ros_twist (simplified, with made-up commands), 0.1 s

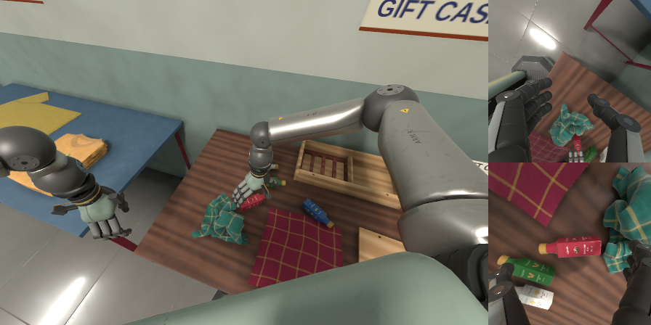R 481 -143 893, 0 1 -100, -22 98 1, 126, tips 0 -93 133, 23 90 136, 0 92 135, -23 90 136. L 410 302 1014, -1 0 -100, 100 -1 -1, 56, tips 0 38 145, 23 -36 146, 0 -36 146, -23 -36 146. Base. Head -12 50. Camera 131 -15 1534, 63 -13 -77, -21 -98 0

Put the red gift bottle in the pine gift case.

right_twist: {linear: {x: 0.000, y: 0.000, z: -0.042}, angular: {x: 0.00, y: 0.00, z: 0.00}}
right_gripper: {position: 0.126}
right_thumb: {thumb_x: 0.000, thumb_y: 0.000, thumb_z: 0.000}
right_index: {index_x: 0.000, index_y: -0.005, index_z: 0.009}
right_middle: {middle_x: 0.000, middle_y: 0.000, middle_z: 0.000}
right_ring: {ring_x: 0.000, ring_y: 0.000, ring_z: 0.000}
left_twist: {linear: {x: 0.000, y: 0.000, z: 0.000}, angular: {x: 0.00, y: 0.00, z: 0.00}}
left_gripper: {position: 0.055}
left_thumb: {thumb_x: 0.000, thumb_y: 0.000, thumb_z: 0.000}
left_index: {index_x: 0.000, index_y: 0.000, index_z: 0.000}
left_middle: {middle_x: 0.000, middle_y: 0.000, middle_z: 0.000}
left_ring: {ring_x: 0.000, ring_y: 0.000, ring_z: 0.000}
cmd_vel: {linear: {x: 0.000, y: 0.000}, angular: {z: 0.00}}
head: {pan: 0.00, tilt: 0.00}
